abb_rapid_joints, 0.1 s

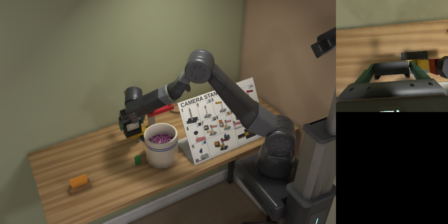R joints -55 55 66 -23 47 65, 551 477 121, 37 3 -93, 7 -100 0, 97. Torso joints 515. Base. Camera -786 801 1191, 75 -29 -60, -39 -92 -5
MoveAbsJ [-54.6,54.6,66.4,-23.4,46.9,64.8], vmax, fine, tool0;
g_MoveTo 96.7;
Set_torso [515.4];
Set_base [0.0,0.0,0.0];

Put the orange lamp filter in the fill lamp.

MoveAbsJ [-55.3,51.8,66.9,-22.4,49.1,63.1], vmax, fine, tool0;
g_MoveTo 56.7;
Set_base [0.1,-0.1,0.0];
